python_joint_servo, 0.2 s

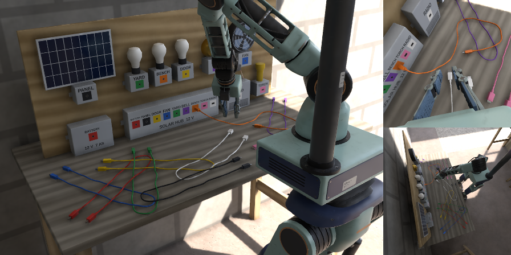R joints -47 48 -53 124 61 12 3, 509 -87 90, 31 -38 -87, -78 -62 -1, 32. Torso joints 405. Base. Camera -566 803 684, 75 -50 -43, -56 -83 -3
arm.servo_j([-0.812, 0.833, -0.917, 2.165, 1.060, 0.215, 0.053])
arm.gripper.move(0.032)
torso.move(0.405)
base.move(0.000, 0.000, 0.000)

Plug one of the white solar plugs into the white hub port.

arm.servo_j([-0.890, 0.941, -0.996, 2.162, 1.075, 0.291, 0.218])
